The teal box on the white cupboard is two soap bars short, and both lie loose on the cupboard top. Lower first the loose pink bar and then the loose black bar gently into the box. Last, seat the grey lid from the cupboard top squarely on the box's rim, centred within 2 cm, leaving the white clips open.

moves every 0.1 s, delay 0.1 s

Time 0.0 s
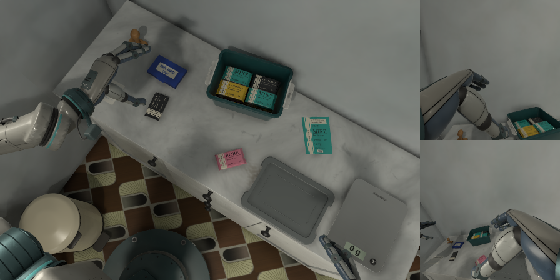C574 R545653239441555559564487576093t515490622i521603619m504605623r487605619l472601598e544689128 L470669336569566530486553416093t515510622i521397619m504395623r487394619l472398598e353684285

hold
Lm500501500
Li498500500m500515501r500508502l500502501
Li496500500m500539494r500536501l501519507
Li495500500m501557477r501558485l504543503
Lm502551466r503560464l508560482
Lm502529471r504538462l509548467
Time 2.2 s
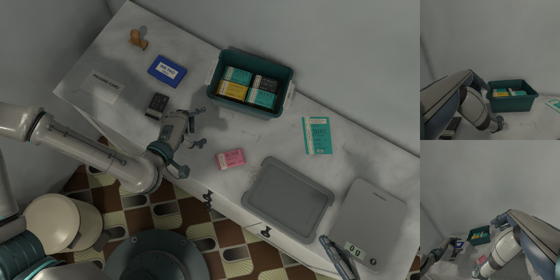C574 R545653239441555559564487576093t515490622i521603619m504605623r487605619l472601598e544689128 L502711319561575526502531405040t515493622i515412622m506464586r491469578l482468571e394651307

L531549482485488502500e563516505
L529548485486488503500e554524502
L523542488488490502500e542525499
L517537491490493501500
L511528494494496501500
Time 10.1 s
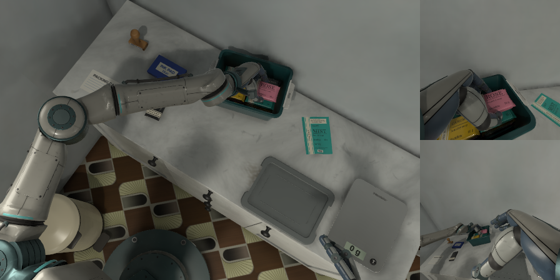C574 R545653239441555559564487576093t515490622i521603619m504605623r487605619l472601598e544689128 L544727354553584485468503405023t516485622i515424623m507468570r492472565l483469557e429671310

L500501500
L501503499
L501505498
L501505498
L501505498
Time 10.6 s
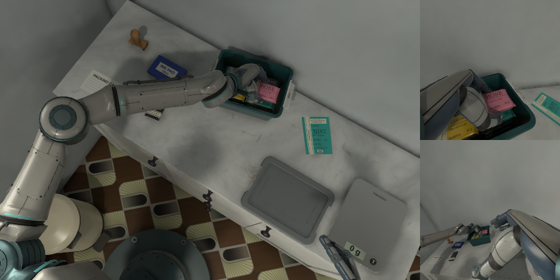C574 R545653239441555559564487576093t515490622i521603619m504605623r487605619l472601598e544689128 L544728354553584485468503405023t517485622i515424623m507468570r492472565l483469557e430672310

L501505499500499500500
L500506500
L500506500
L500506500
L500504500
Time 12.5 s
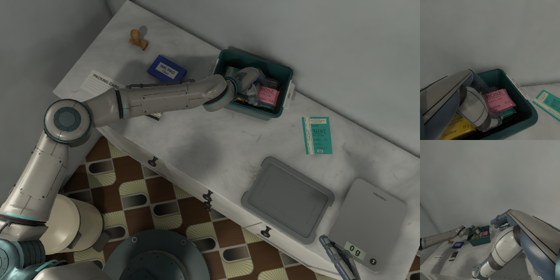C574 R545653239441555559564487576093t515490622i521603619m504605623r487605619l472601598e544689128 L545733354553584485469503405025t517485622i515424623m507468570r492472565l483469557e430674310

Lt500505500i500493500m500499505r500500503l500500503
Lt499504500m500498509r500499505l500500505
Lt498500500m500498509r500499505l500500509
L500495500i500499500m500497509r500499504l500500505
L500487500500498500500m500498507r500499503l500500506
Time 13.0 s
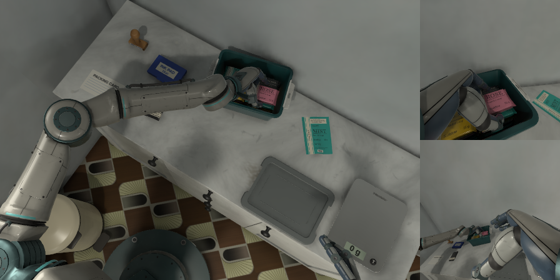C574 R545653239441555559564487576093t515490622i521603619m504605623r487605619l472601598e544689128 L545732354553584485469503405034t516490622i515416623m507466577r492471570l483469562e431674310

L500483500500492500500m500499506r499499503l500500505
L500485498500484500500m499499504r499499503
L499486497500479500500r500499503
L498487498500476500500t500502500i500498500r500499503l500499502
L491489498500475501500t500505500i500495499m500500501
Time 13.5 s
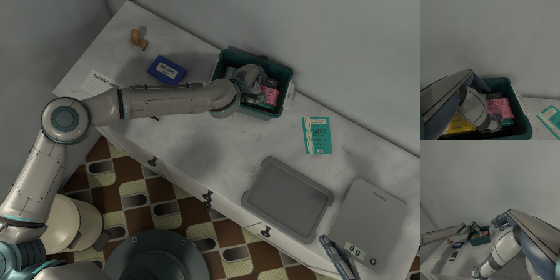C574 R545653239441555559564487576093t515490622i521603619m504605623r487605619l472601598e544689128 L544724354555583499494503400034t515489622i515416623m506464586r492469577l482469568e432668309

L483493497500474501500
L473496497500474500500l500499502
L465499496500475500500
L456502496500475501500l500499501
L448505496499475501500
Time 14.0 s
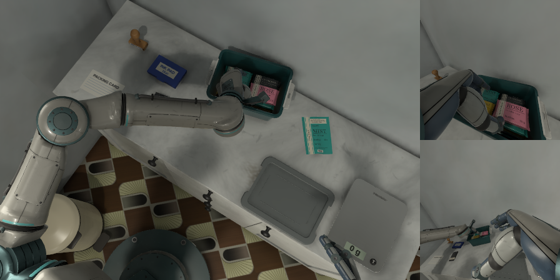C574 R545653239441554559564487576093t515490622i521603619m504605623r487605619l472601598e544689128 L531721353550583525541503409041t515494622i515411622m506464587r491468579l482468571e435659307

L444507497499477501500
L442509497499479501500
L442511497500480501500e477494504
L443514497500480501500e477500505
L444519497499481501500e478501504
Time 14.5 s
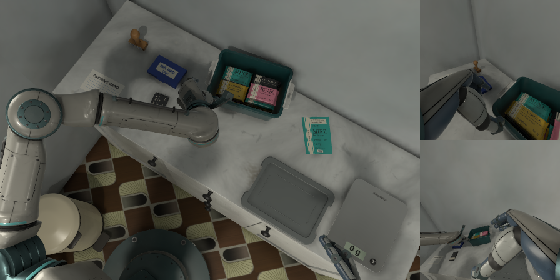C574 R545653239441554559564487576093t515490622i521603619m504605623r487605619l472601598e544689128 L500725352536583542574502432042t515494622i515411622m506464587r491468579l482468570e424653308

L446522497499482501500e481502503
L450525498499483501500e483507504
L455528498499485501500
L462528498499489501500
L471525499500493501500
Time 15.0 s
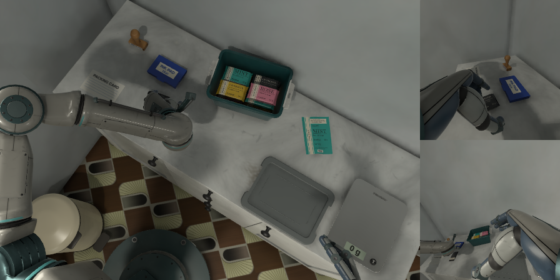C574 R545653239441554559564487576093t515490622i521603619m504605623r487605619l472601598e544689128 L472738351521584550591502458042t515494622i515411622m506464587r491468579l482468570e412656310

L478521499
L486515499500499500500
L491510499
hold
hold
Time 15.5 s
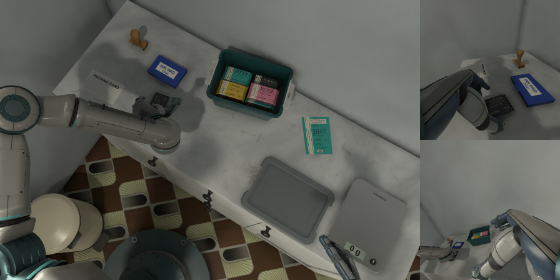C574 R545653239441555559564487576093t515490622i521603619m504605623r487605619l472601598e544689128 L463746351519584551592503462042t515494622i515411622m506464587r491468579l482468570e408660311

hold
L501501500
L500504501
L500506501
L500505500
L500505500
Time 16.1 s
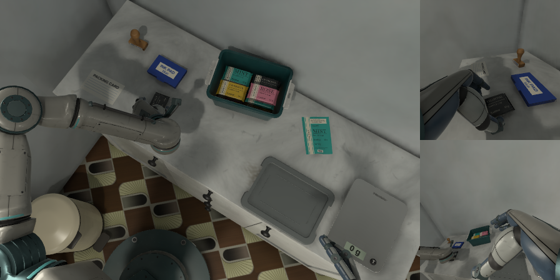C574 R545653239441555559564487576093t515490622i521603619m504605623r487605619l472601598e544689128 L463748351519584551592503462042t515494622i515411622m506464587r491468579l482468570e408661312

L500506500
L500506500
L500505500
L500505500
L500505500
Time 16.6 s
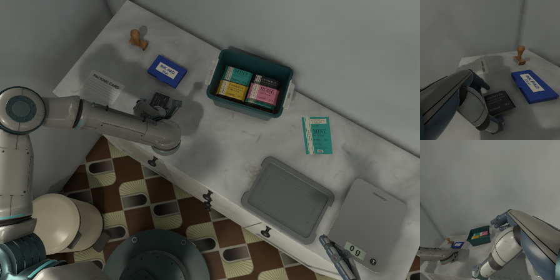C574 R545653239441555559564487576093t515490622i521603619m504605623r487605619l472601598e544689128 L463751351519584551592503462042t515494622i515411622m506464587r491468579l482468570e409662312

L500505500
L500505500
L500500500
L500499501t498501500
hold
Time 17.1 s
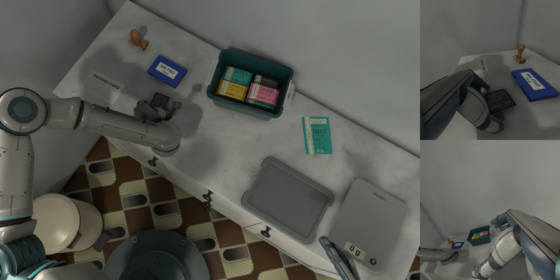C574 R545653239441554559564486576093t515490622i521603619m504605623r487605619l472601598e544689128 L463752351519584551592502461041t516494622i515411622m506464587r491468579l482468570e409663312

Lt499500500
hold
hold
L500501500
Lt500495500i500506501
L500502500t500489500i500512501
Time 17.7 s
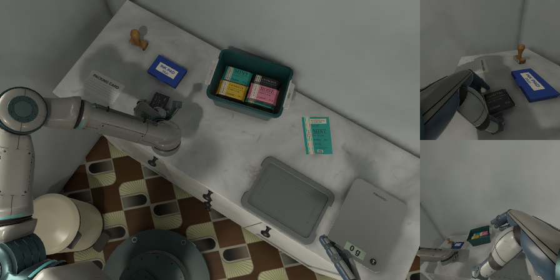C574 R545653239441555559564487576093t515490622i521603619m504605623r487605619l472601598e544689128 L463752351519584551592502462041t515494622i515411622m506464587r491468579l482468570e410663312

Li500512501
Li500511500
Lt499495500i500507500
Lt498503500i500495500r500500499
Lt498498499i500501500m500501498r500501497l501500498
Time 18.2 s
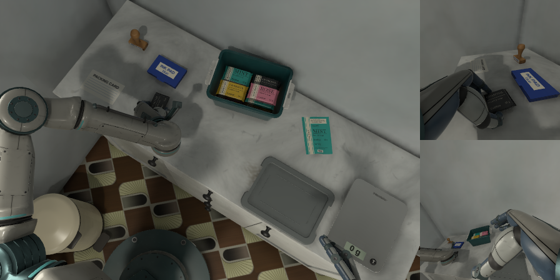C574 R545653239441555559564487576093t515490622i521603619m504605623r487605619l472601598e544689128 L463752351519584551592502462027t517486622i515424623m506464587r491468579l482468570e410663312

Lt499492499i501509500m500502496r500501496l501501496
Lt499486498i501516499m500502496r500501496l502501496
Lt500483497i502521496m500502496r500501496l502501496
Lt500477495i502521496m501502496r500501496l502500496
Lt500478496m501501496r500501496l501501496
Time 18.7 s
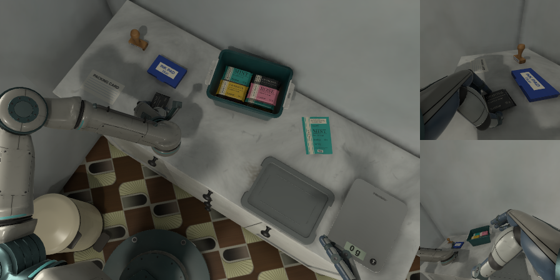C574 R545653239441554559564487576093t515490622i521603619m504605623r487605619l472601598e544689128 L463752351519584551592502462024t517486622i515426623m506466582r492470574l483469565e410663312

Lt499478496i502519497m500501496r500501496l501501496
Lm500501496r500501496l500501496
Lm500501496r500501496
L500500501t499479496i502519497m500501496r500501496l500500498
L503495501t499481496i502518497m500501496r500500496l500499498
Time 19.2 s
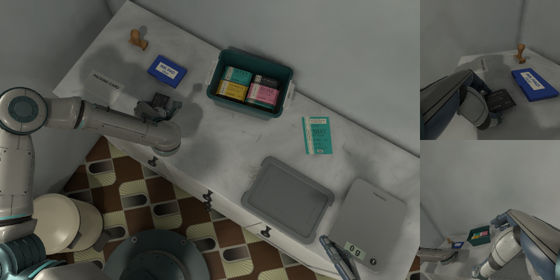C574 R545653239441554559564487576093t515490622i521603619m504605623r487605619l472601598e544689128 L463752351519584551592502462023t517485622i515426623m507468576r492471569l483470559e410663312

L508487502t499482497i501517498m500500497r500500496
L515477503t501483497i501516498m500500497
L521468503m500499498r500500497
L529460504499503501500t502486498i502514499m500499498
L535456506499508502500t502490498i502510499m500499500r500499498l501500501
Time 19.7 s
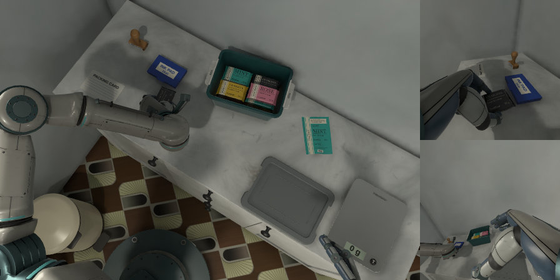C574 R545653239441555559564487576093t515490622i521603619m504605623r487605619l472601598e544689128 L471741352519584551592503461023t515484622i514425623m507468571r492471565l483469557e412659311

L537461507499516503500t501491499i501509499m500499503r500499500l501500503
L537468508499522503500i501508499m500499505r500499502l501500505
L534476508499525503500t501489498r499500502l500500505
L531483507498526504500t501488498i501510499
L529489506498526504500t501488498i501511499r500500499l500500501
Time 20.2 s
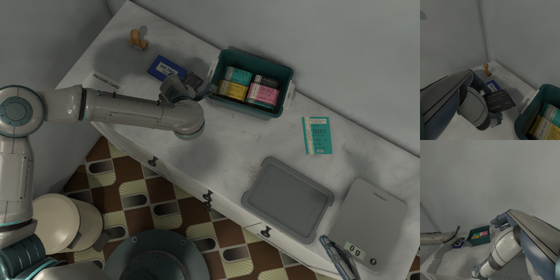C574 R545653239441555559564487576093t515490622i521603619m504605623r487605619l472601598e544689128 L489724355529586541575506435024t516485622i515425623m507467575r492471568l483469560e416650308

L528494507499526503500t501487498i501513499m500501498r500500497l501500500e493507503
L527498507499526503500t501486498i501514499m500501497r500500496l501500498e493510504
L525500506498526503500t501485497i501515498m500501496e494510504
L524501506498526503500m500500497r500500496l501500498
L523502506499526503500
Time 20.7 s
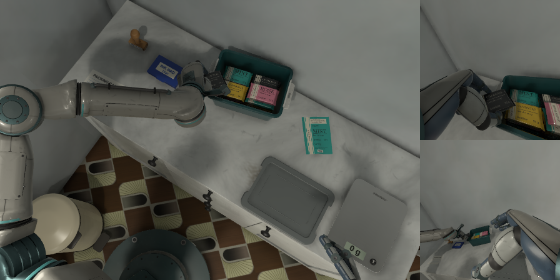C574 R545653239441555559564487576093t515490622i521603619m504605623r487605619l472601598e544689128 L507721358538591519530507405023t516484622i514425623m507468572r492471566l483469558e414653309

L521503505498525503500
L520503505498524503500
L517505505499522503500
L515505504499520502500
L512505503499516502500
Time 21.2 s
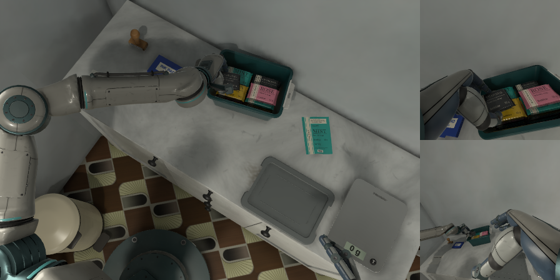C574 R545653239441555559564487576093t515490622i521603619m504605623r487605619l472601598e544689128 L518723360536593500486505401023t516484622i514425623m507467571r492471564l483469557e415658311

L510505503499512502500
L508506502499508501500
L507508501499504500500
L504505501
hold
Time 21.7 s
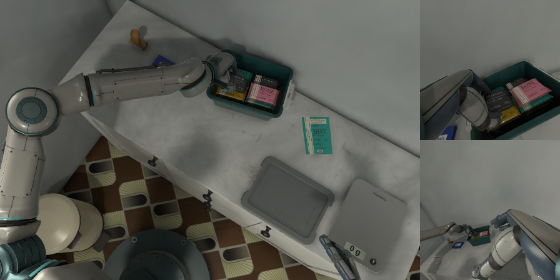C574 R545653239441555559564487576093t515490622i521603619m504605623r487605619l472601598e544689128 L523726361533594492469503405023t516484622i514425623m507467571r492471564l483469557e418661311

hold
hold
hold
L500502499500501500500
L500505499500502500500
L500506499500502500500
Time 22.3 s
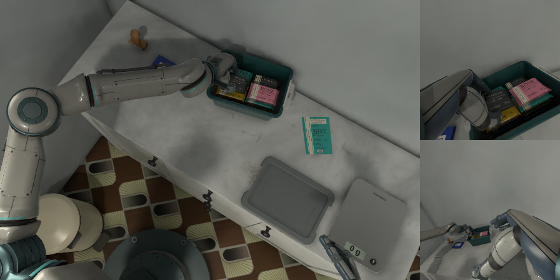C574 R545653239441555559564487576093t515490622i521603619m504605623r487605619l472601598e544689128 L522727361533594492468503405023t516484622i514425623m507467571r492471564l483469557e418662311

L500505499500502500500
L500505499
L501505500
L501506500
L500506500
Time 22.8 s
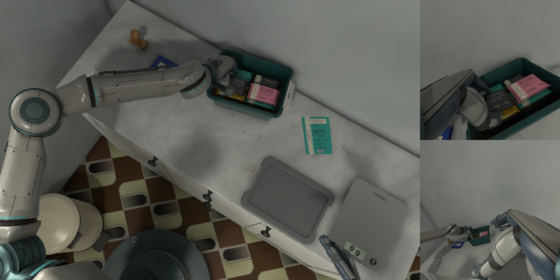C574 R545653239441555559564487576093t515490622i521603619m504605623r487605619l472601598e544689128 L523730361533594491466503406023t516484622i514425623m507467571r492471564l483469557e419663312

L499505500
L499503500
L500503500
L501504500
L501504500
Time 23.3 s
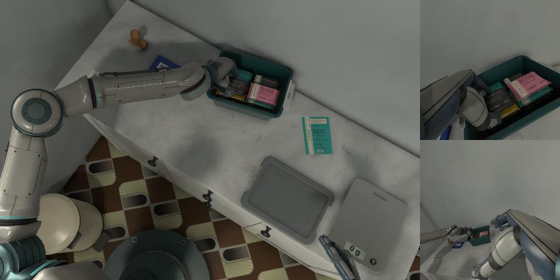C574 R545653239441555559564487576093t515490622i521603619m504605623r487605619l472601598e544689128 L522732361533594491466503406023t516484622i514425623m507467571r492471564l483469557e419664312

L500504500
L500500500
hold
Lt499485497m500500499
hold
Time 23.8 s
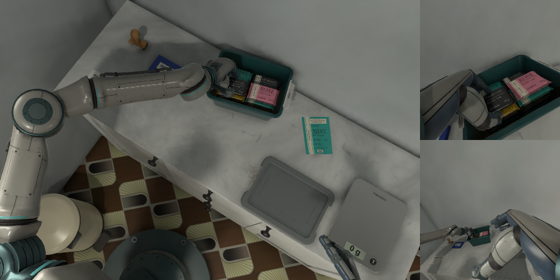C574 R545653239441555559564487576093t515490622i521603619m504605623r487605619l472601598e544689128 L523733361533594491466503406023t517484622i514425623m507467571r492471564l483469557e419665312

hold
hold
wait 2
L500499501t499488498i502512499
L500499502t500496500i501505500r500500499
Lt500501500i500499500r500500499l501500500
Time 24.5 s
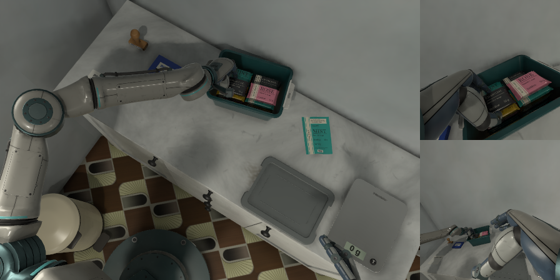C574 R545653239441555559564487576093t515490622i521603619m504605623r487605619l472601598e544689128 L523732361533594491466503406023t516484622i514424623m507467570r492471564l483469557e419665312

Lt500503500i499497500r499500500l499500500
Lt500504500i499495500r499500500l500500501
L500498500t500506500i500492500m500500503r500499506l500499504
L500491500501500500500t500502500i501495500m499498511r500499507l500500505
L501483498502500499500t499500500m499499508r500500504l500499509
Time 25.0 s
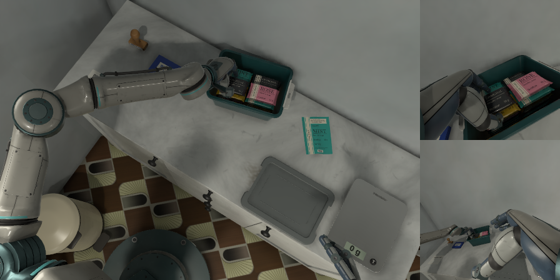C574 R545653239441555559564487576093t515490622i521603619m504605623r487605619l472601598e544689128 L523732361533594491466503406031t516489622i514418623m507468570r492471566l483469558e419665312

L501476494506499497500m500499506r499499508
L501474489511498495500m500499503r499498507
L501478487513498494500m500499503r499498504
L502486486511498494500m500499503r500499502l500499505
L503492487508499495500m500499503
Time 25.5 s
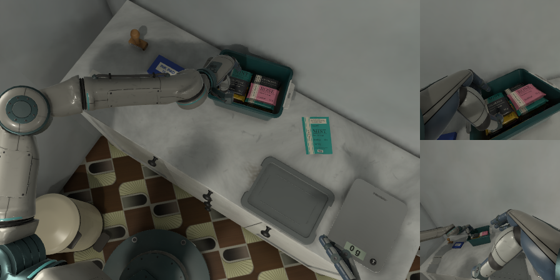C574 R545653239441554559564487576093t515490622i521603619m504605623r487605619l472601598e544689128 L523720358539592506469519407034t515489622i515416623m507466580r491469577l482468566e415658311

L503495489505499497500m500499503l500499502
L502497493m500499503l500500501
L501499497501500500500m500499503l500500501
Lm500499503
hold
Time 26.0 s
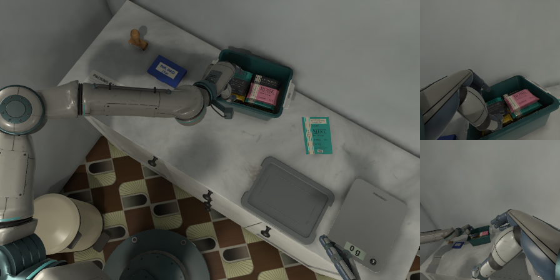C574 R545653239441554559564487576093t515490622i521603619m504605623r487605619l472601598e544689128 L525717353544589514472528408034t515489622i515416623m507465584r491469578l482468570e413657311

hold
Lt500502500i500497500
Lt500508501i500491499
Lt500515501i501485497
Lt500518499i501485496
Lt500513499i500489497
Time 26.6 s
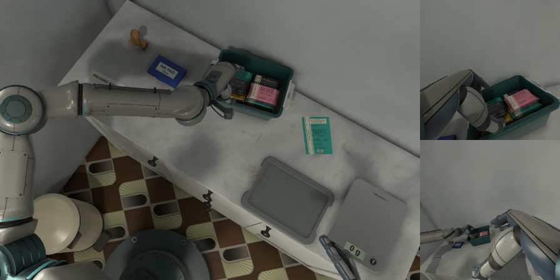C574 R545653239441555559564487576093t515490622i521603619m504605623r487605619l472601598e544689128 L525717353543589514472529408051t515500623i515404621m507464587r491469578l482468570e414657311

hold
hold
hold
L502495493501502498500t500494500i500505502
L505490483502504496500t500488500i500511503
L509493467501506495500t500489500i500511503
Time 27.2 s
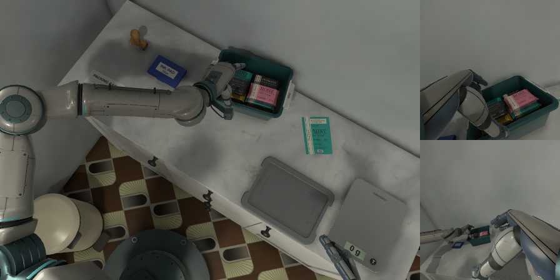C574 R545653239441555559564487576093t515490622i521603619m504605623r487605619l472601598e544689128 L525717353544589514471529409064t515510622i515397618m507464587r491469578l482468570e413657311

L513500453501507495500t500491499i500509500e499504501
L516506447500507496500t500490492i500511491e507505501
L517510443498506498500t500489487i501513484e514502500
L518512443497505499500t501490486i501511485e521500498
L518514444497505500500t502489489i502510491e526501497
